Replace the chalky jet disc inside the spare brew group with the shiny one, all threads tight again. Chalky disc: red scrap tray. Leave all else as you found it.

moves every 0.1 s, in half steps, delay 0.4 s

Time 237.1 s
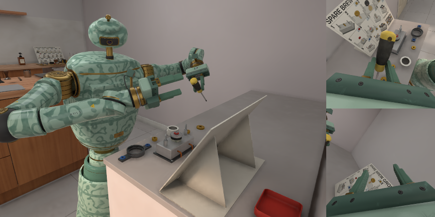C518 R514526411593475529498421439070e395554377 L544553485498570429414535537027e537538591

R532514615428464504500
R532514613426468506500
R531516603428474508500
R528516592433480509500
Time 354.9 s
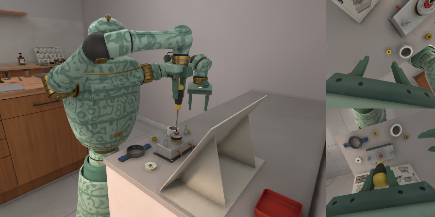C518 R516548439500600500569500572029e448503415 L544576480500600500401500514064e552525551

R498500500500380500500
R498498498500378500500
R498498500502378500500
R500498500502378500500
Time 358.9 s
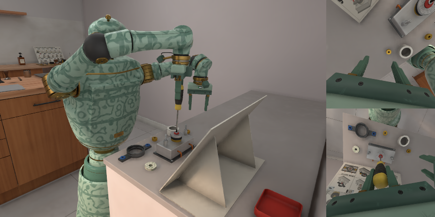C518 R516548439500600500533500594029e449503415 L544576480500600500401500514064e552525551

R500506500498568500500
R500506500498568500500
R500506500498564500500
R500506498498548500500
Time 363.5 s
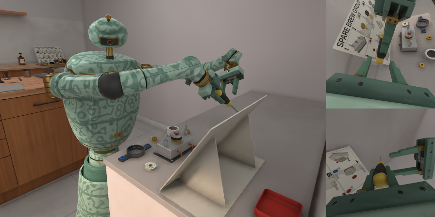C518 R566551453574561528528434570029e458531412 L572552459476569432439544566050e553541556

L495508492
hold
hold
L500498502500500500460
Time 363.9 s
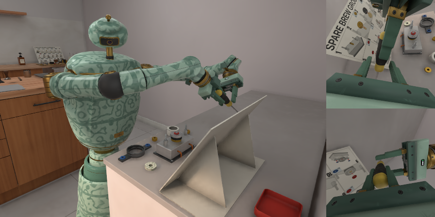C518 R566551453574561528528434570029e458531412 L569559453476569431439544566050e554544553

L500498502500500500460
L498500500500500500470
L498500500
hold
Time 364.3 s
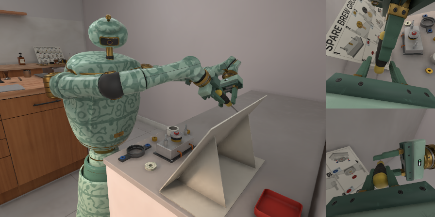C518 R565551454574561528528434570029e458531412 L569560452476568431439544566045e554545552

hold
R500496500500500500529
hold
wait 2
R490492497
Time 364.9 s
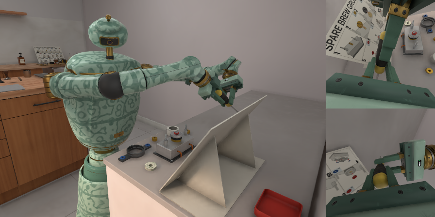C518 R565552454574561528528434570029e459531412 L569560452476568431439544565027e554545552

R473480493
R454462483
R435448475502500500500
R416452471509510511500 L503500514504498502500
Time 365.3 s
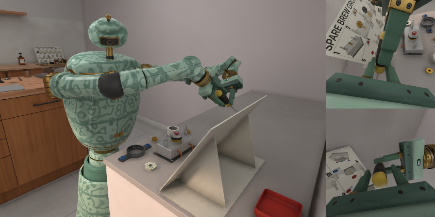C518 R566551453574561528528434570058e459531412 L569560452476569431439544566027e554545552

R401474472521524528500 L512504533508494503500
R386492472530538541500 L527508564517488506500
R378506471534550551500 L538514593525482507500
R376510471534556553507 L546518610529480509500
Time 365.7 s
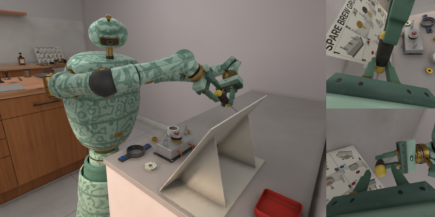C518 R557544450574561528527434570058e452527404 L569560452476568431439544566027e554545552

R376510471530560553500 L547520618531478509500
R374510469528564551500 L549520620533476509500
R372510469523566550500 L551520619533474507500e486482540
R374510471517566548500 L549518618531474505500e486480538
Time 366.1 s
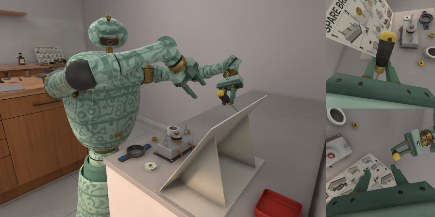C518 R534542444564574523560434545058e439520395 L574562465479575437432534564027e553543559

R374510469513570549500 L549518620531472505500e487488532
R372508469509574547500 L551520621531470505500
R374506469505574544500 L551520619530472503500
R384506472500568538500 L549518620530472499500
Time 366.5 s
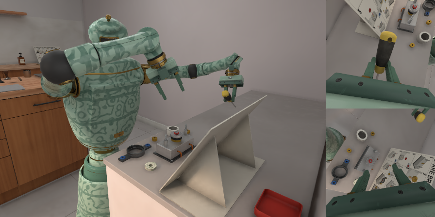C518 R508544437543589515590457498065e427514389 L585567490483586452419516557027e550540569

R399506477497560532500 L549518622530470499500
R420504482497546526500 L551518623530468497500
R446502488496532519500 L551518621528470495500
R469500493497518510500 L546516610526472495500
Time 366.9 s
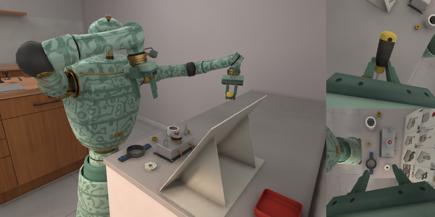C518 R482547430519598506585487448065e414509386 L596571514489594468409503541027e547538574

L540514596524476495500
L530510575517480494500
R498500500500500502500 L519506550512486495500
L511502529508492497500
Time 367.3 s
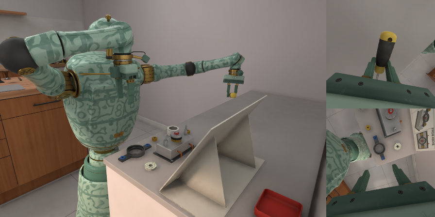C518 R465548426503600500563499422065e406507385 L606575540495599486402498520027e546538577

L505500512
R500500500
hold
hold
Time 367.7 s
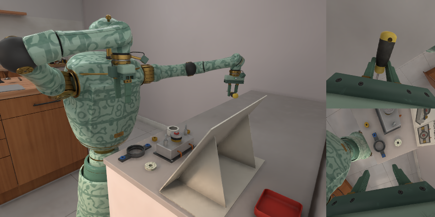C518 R464548426500600500560500420065e405507385 L613577556499600498400499505027e546538577

B499501498
B497504492
B495509484
B492515476
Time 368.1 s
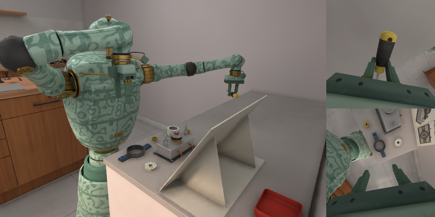C518 R464548426500600500560500420065e405507385 L614578558500600500400500503027e546538577

B489520467
B486524459
B484528452
B482532446
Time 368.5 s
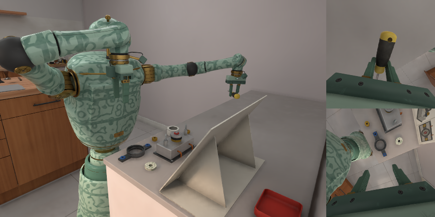C518 R461548427500600500558500418065e403507387 L616577554500600500400500507027e548538576

B480536439
B479539434
B478542431
B477543429
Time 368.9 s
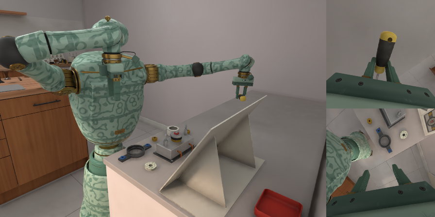C518 R453548434500600500547500412065e391507401 L622577541500600500402500519027e557538571

B476544426
B476544426
B476545426
B477544428
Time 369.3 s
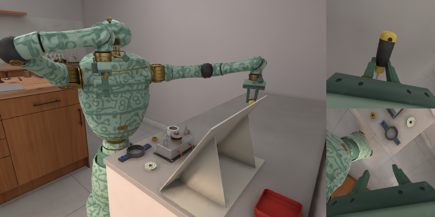C518 R442548447500600500529500404065e375507425 L629577518500600500408500538027e571538561

B478541431
B479539434
B480537437
B481534443
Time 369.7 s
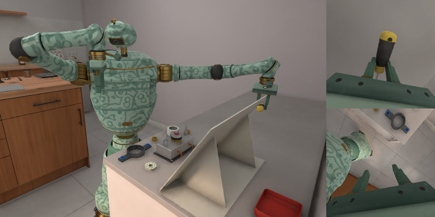C518 R433548463500600500507500400065e363507457 L631577492500600500418500557027e584538546

B483530450
B485527455
B488522463
B491516473
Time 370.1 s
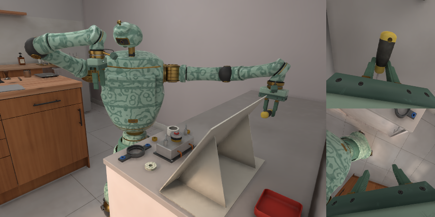C518 R428548479500600500488500401065e358507487 L628577469500600500431500572027e592538531

B493511480
B496506489
hold
hold
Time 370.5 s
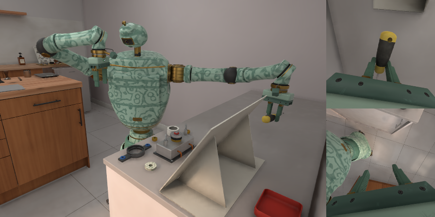C518 R427548489500600500476500403065e359507508 L624578455500600500440500580027e596538520

hold
hold
L512518495
L523542486500498500500
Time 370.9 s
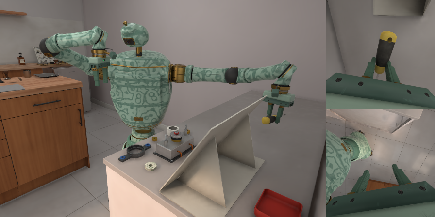C518 R427548492500600500473500404065e359507514 L623578452500600500442500582027e597538517

L528570479
L528588479
L519588488
L508576495498498498500
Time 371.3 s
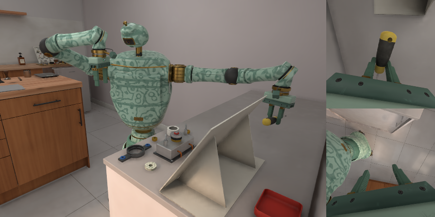C518 R427548492500600500473500404065e359507513 L625580451499600500442499582027e597539516

L502556500
L500536502
L500518502
L500504500
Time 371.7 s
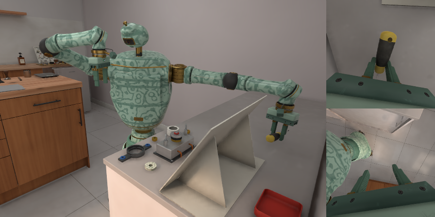C518 R427548491500600500473500404065e359507513 L629598447499600501442499581027e593544509

hold
hold
hold
L498502502
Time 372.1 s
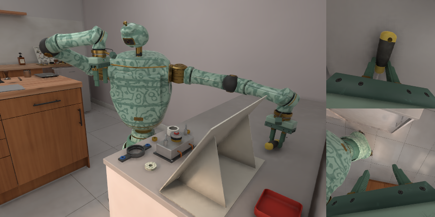C518 R427548491500600500473500404065e359507513 L629605447500600500441500581027e593547510

L498504502
L500506502
L500506500
L500508500
L500506500
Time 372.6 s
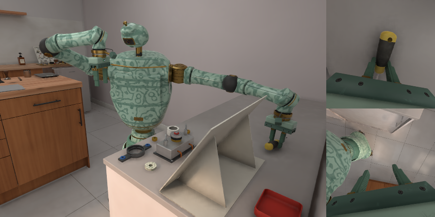C518 R427548491500600500473500404065e359507513 L629605447500600500441500581027e593548510

L500506502
L500506502
L500498502
hold
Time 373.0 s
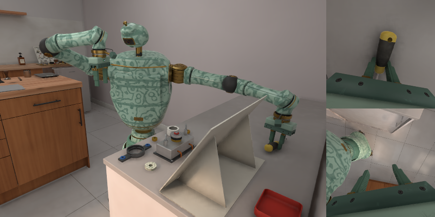C518 R427548491500600500473500404065e359507513 L629607447500600500441500581027e593548509

hold
hold
hold
hold
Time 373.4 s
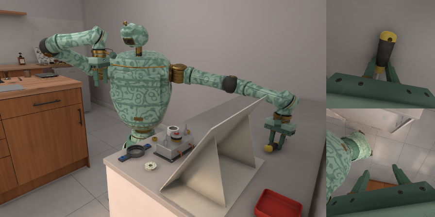C518 R427548491500600500473500404065e359507513 L629607447500600500441500581027e593549509

L498498500500500500520
hold
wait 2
L500498502
L500480502
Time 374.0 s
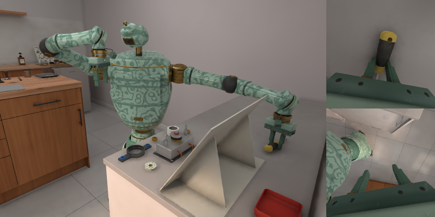C518 R427548491500600500473500404065e359507513 L629607447500600500441500581039e593548509

L500456500
L494432503
L485420508500498500500
L464434522500492500500
L441460534500486500533
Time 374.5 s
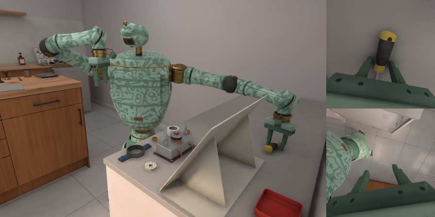C518 R427548491500600500473500404065e359507513 L629606447500600500441500581047e593548510

L422480546500482500500
L411490552502480502500
L407492552502478502500
L405494550502478502500
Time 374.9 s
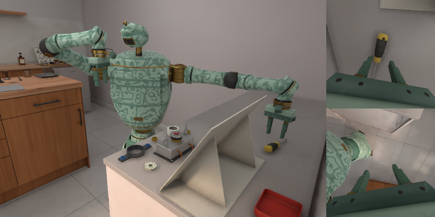C518 R427548491500600500473500404065e359507513 L625592449500600499439500579047e596543515

L405496548502478504500
L404496544502480504500
L400498539500480504500
L397498533500480502500
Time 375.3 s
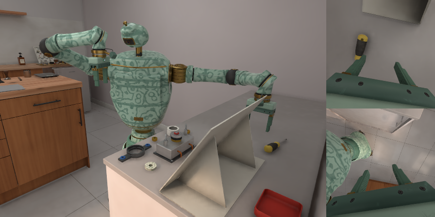C518 R427548491500600500473500404065e359507513 L608589459502600499428502570080e603542531

L398500529502480502500
L396500525502480504500
L394502521502480504500
L391502518502480502500
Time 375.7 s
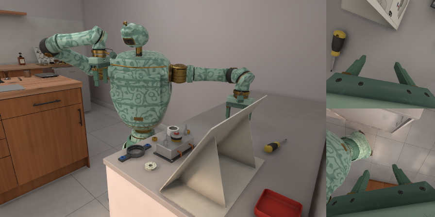C518 R427548491500600500473500404065e359507513 L587588468501600499419502558080e604541538

L391502514502480502500
L391502514500480502500e481500438
L393502513500482502500
L391502514500482502500
